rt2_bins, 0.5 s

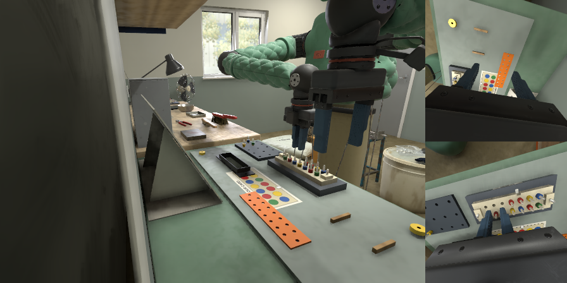R 701 277 959, 0 0 -100, 20 98 0, 18. L 920 514 1072, 0 0 -100, 98 -20 0, 72. Base. Camera 1299 707 1193, -50 -81 -30, -84 54 -3

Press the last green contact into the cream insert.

0 114 35 129 129 127 128 214 128 128 128 128 128 128 89 128 128 128
